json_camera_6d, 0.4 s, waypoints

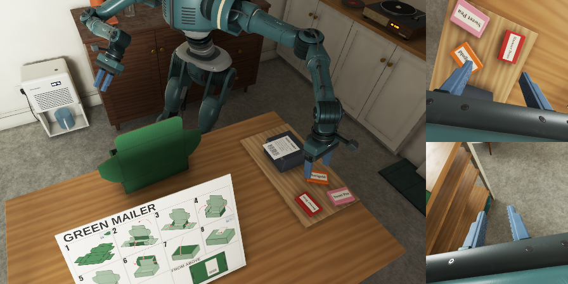R -457 -226 1172, -45 88 13, -80 -46 38, 34. L 331 83 920, 8 79 61, -81 41 -42, 78. Base. Camera 1688, 4 -67 -74
{"right": {"position": [-0.457, -0.226, 1.172], "rotation": [-0.399, -0.068, -0.914, -0.800, -0.462, 0.383], "gripper": 0.034}, "left": {"position": [0.331, 0.083, 0.920], "rotation": [0.581, 0.461, -0.671, -0.810, 0.410, -0.420], "gripper": 0.078}, "base": [0.000, 0.000, 0.000]}

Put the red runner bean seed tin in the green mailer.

{"right": {"position": [-0.457, -0.226, 1.172], "rotation": [-0.399, -0.068, -0.914, -0.800, -0.462, 0.383], "gripper": 0.034}, "left": {"position": [0.331, 0.084, 0.920], "rotation": [0.581, 0.460, -0.671, -0.810, 0.409, -0.420], "gripper": 0.078}, "base": [-0.014, 0.031, -0.087]}
